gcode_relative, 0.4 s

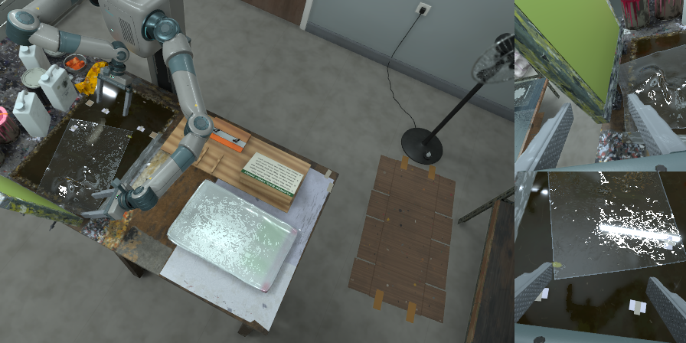R 365 129 127, 49 9 -87, 17 -98 0, 128. L 759 455 212, 44 -72 -54, -89 -42 -16, 75. Base. Camera 908 1150 1579, -42 -19 -88, -59 80 11

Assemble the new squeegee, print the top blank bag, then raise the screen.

T2 G91 G1 X44.0 Y-1.2 Z18.2 A-11.5 B6.0 C4.5 S74.7
